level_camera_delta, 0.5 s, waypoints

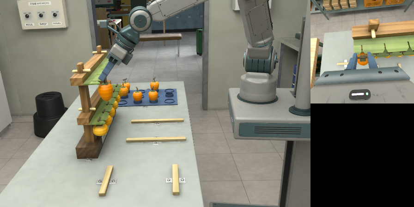R -187 276 996, -60 80 2, 4 0 100, 30. Base. Camera 581, -2 36 93, 100 5 0

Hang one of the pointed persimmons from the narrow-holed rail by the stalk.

R471500501500501500499 B500500500
